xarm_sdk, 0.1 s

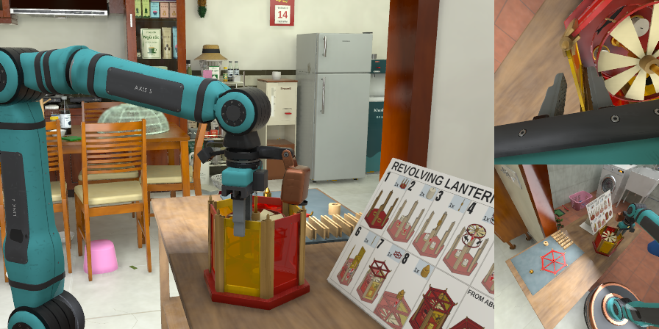R 440 -349 159, 0 0 -100, 60 80 0, 29. Camera 124 -1265 491, 33 92 -21, 94 -33 1
arm.set_servo_cartesian([440.0, -349.4, 159.2, 180.0, -0.2, 143.4])
arm.set_gripper_position(228)

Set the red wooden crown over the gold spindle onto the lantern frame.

arm.set_servo_cartesian([440.7, -348.9, 168.9, 179.9, -0.2, 143.4])
arm.set_gripper_position(230)
